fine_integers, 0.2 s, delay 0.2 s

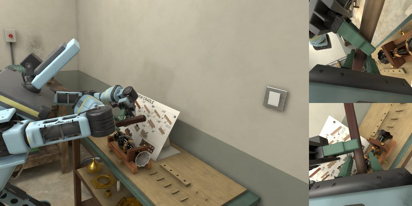R 514 -6 1003, 85 -5 -53, -33 -82 -46, 45. L 537 -20 1025, -32 -83 -45, 56 21 -80, 32. Base. Camera 319 -1109 1487, 31 90 -30, 95 -30 7
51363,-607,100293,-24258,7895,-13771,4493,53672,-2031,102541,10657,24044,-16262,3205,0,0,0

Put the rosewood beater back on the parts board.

46023,-1064,103499,-24003,8810,-13656,4493,52873,405,101454,11281,24251,-15565,0,-1,9,2
